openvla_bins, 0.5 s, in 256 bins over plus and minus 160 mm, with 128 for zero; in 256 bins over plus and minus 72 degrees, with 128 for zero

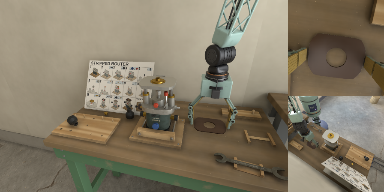R 321 135 810, 6 89 45, 96 8 -28, 153. Base. Camera 1276, -6 -89 -45

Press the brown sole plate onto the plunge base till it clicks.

128 122 125 128 129 128 196 128 128 128
